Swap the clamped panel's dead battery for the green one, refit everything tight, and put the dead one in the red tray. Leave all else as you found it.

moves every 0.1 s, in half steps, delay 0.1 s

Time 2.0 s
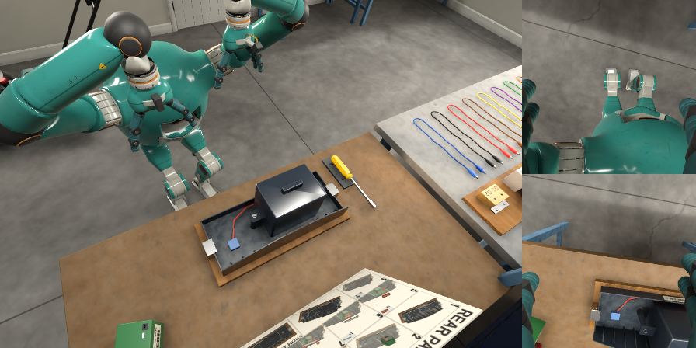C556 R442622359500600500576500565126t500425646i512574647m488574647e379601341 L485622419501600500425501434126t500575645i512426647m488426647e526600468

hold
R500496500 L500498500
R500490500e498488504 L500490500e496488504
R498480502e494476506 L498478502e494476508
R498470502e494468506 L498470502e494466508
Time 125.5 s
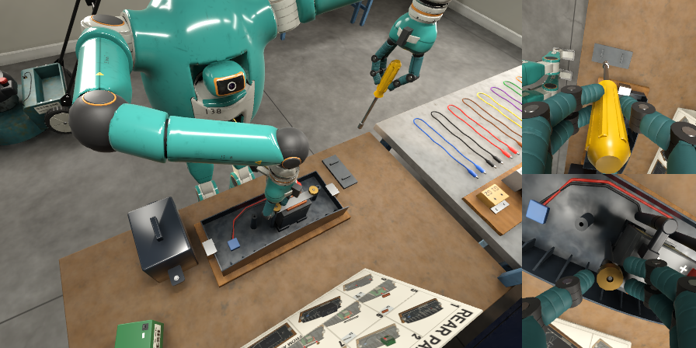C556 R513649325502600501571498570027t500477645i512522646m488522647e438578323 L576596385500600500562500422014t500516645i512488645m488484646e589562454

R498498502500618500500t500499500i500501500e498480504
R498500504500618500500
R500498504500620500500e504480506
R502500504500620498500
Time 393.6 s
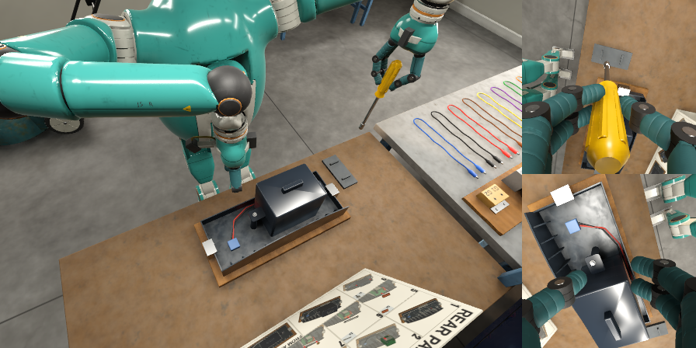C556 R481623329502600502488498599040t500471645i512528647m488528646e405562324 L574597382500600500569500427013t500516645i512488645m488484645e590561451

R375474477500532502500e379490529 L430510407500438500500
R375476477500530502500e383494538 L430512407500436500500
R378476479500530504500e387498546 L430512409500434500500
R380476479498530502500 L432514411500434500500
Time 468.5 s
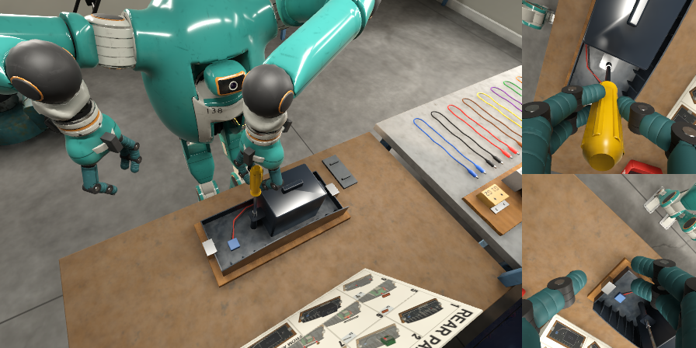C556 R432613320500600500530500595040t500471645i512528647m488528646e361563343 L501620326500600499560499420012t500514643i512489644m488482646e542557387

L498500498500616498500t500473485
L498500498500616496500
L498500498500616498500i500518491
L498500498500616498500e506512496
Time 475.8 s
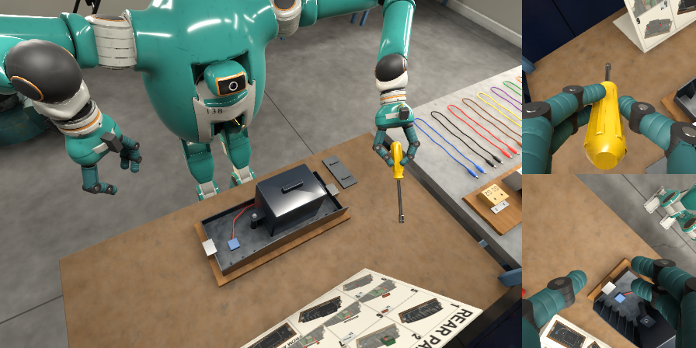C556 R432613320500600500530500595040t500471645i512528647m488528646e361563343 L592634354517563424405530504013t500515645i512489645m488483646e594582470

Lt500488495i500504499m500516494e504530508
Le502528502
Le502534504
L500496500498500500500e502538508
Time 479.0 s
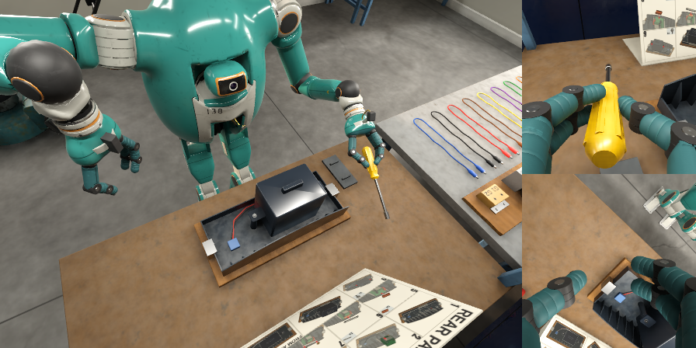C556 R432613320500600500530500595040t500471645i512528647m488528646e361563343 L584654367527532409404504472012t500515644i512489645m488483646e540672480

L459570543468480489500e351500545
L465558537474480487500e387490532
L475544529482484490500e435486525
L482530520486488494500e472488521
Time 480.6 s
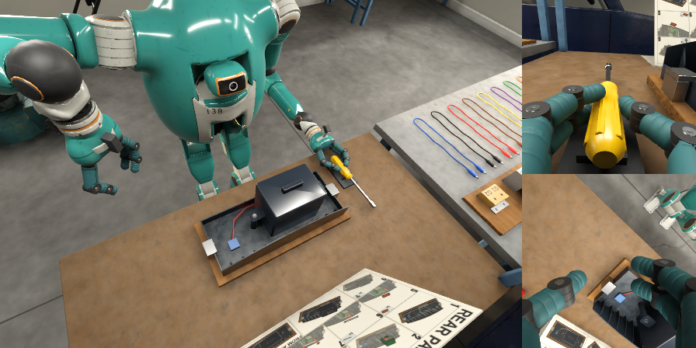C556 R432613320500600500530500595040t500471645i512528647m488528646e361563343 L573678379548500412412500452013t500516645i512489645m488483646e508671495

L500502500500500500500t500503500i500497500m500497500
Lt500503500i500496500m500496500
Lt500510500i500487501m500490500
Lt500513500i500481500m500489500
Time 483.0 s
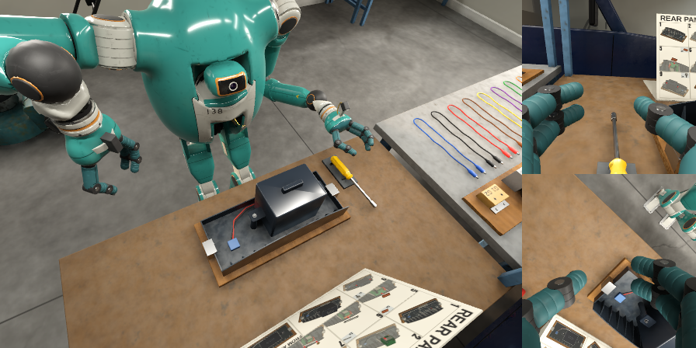C556 R432613320500600500530500595040t500471645i512528647m488528646e361563343 L580652378548500412412500452046t500532645i512469646m488469647e502675481

hold
hold
hold
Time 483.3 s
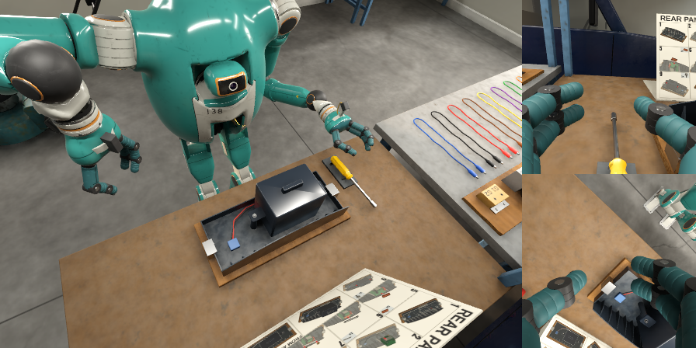C556 R432613320500600500530500595040t500471645i512528647m488528646e361563343 L580652378548500412412500452046t500532645i512469646m488469647e502675481

hold
hold
hold
hold
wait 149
done
